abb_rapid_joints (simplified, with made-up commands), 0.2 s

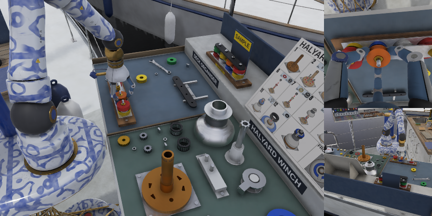R joints -67 22 -32 125 20 37 -29, 345 230 923, 1 0 -100, 64 77 1, 45, tips 0 -29 146, 27 16 146, -28 16 146. Torso joints 551. Base. Camera 182 -595 1577, 30 69 -66, 92 -39 1
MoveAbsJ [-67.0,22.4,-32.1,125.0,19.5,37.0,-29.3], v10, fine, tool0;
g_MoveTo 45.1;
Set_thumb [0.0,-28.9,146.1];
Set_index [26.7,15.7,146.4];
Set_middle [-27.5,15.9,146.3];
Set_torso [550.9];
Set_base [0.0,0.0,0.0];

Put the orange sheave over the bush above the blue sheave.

MoveAbsJ [-66.6,22.3,-31.6,125.0,19.3,37.0,-30.6], v10, fine, tool0;
g_MoveTo 30.1;
Set_thumb [0.0,-23.9,145.1];
Set_index [19.7,10.8,144.4];
Set_middle [-20.5,11.9,144.3];
Set_base [0.0,0.1,0.0];
